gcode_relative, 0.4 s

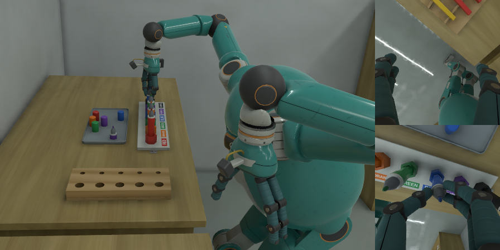R 383 -399 117, 2 -4 -100, 32 -94 5, 15, tips 0 -16 145, 12 17 146, -12 15 146. L 239 498 215, 0 0 -100, 57 -82 0, 126, tips 0 75 145, 12 -74 147, -12 -74 147. Base. Camera 434 1098 653, -12 -91 -40, -99 11 5

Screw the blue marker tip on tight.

T1 G91 G1 X1.4 Y-0.1 Z-0.2 A0.5 B0.0 C-45.3 S0.1
